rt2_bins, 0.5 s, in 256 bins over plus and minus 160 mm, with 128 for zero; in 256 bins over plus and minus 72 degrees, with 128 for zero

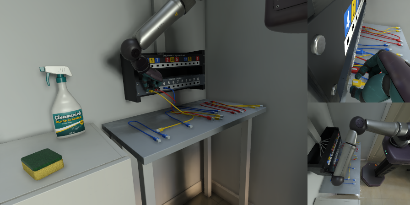R 613 176 937, 51 -9 -85, -16 -99 1, 7, tips 16 32 124, 16 63 126, 6 45 62, -10 43 56, -22 42 51. Base. Camera -43 588 1031, 82 -53 -20, -56 -83 -8

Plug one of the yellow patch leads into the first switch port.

0 119 129 125 126 113 131 236 128 128 128 127 129 128 128 128 128 128 128 128 128 128 128 128 128 128
